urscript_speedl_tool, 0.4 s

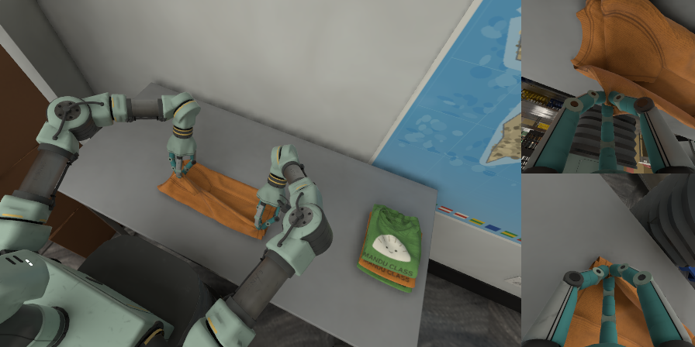R 28 833 328, -28 75 -60, -95 -15 26, 2, tips 0 -7 147, 8 6 148, -8 6 146. L -252 787 497, -18 91 -38, 83 35 43, 2, tips 0 8 147, 7 -5 147, -8 -6 147. Base. Camera 888, 2 85 53, 100 -3 0

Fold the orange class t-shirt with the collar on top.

speedl(in_tool([-0.022, -0.006, 0.001, -0.05, 0.12, -0.01]), a=5) # right
rq_move(207) # right
set_thumb([0.000, 0.000, 0.000]) # right
set_index([0.000, 0.000, 0.000]) # right
set_middle([0.000, 0.000, 0.000]) # right
speedl(in_tool([0.032, 0.046, 0.023, 0.11, -0.09, 0.00]), a=5) # left
rq_move(205) # left
set_thumb([0.000, 0.000, 0.000]) # left
set_index([0.000, 0.000, 0.000]) # left
set_middle([0.000, 0.000, 0.000]) # left
set_base([0.000, 0.000, 0.000])
